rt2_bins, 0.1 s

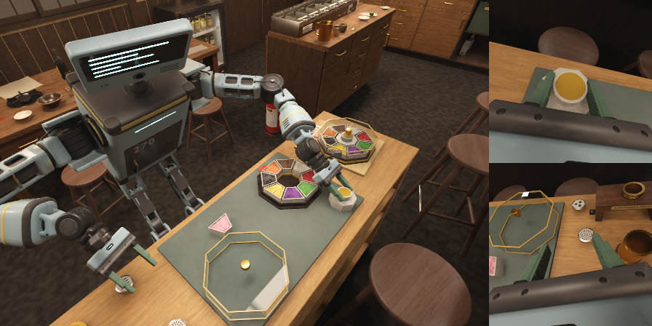R 555 -334 168, 79 22 -58, 27 -96 -1, 68. L 771 346 63, 85 1 -53, 1 -100 1, 51. Base. Camera 990 -374 855, -52 51 -68, 72 69 -4

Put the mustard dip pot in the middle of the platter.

0 128 128 128 128 128 128 96 125 127 137 128 128 132 161 128 128 128
